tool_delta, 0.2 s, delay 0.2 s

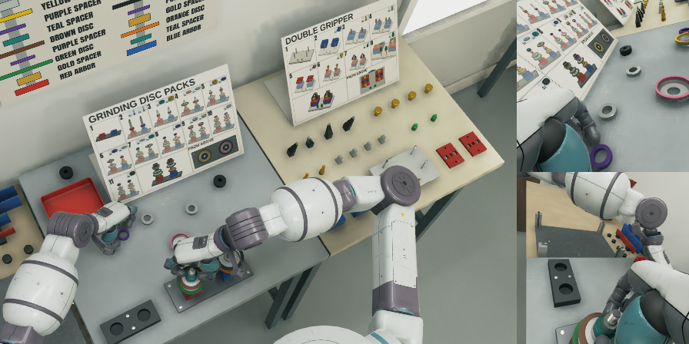R 3 1569 551, -2 98 -18, -99 1 17, 14, tips 25 34 133, 26 81 135, 9 56 79. L -191 1678 699, 16 98 -7, -42 0 -91, 25, tips 24 -26 133, 25 -90 135, 9 -54 93. Base. Camera 1676, 10 87 48, 99 -11 0

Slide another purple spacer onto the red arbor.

R500500500500500500497t500501499i500498499m500500500 L500500501500500500495t500496500i500504500m500500500
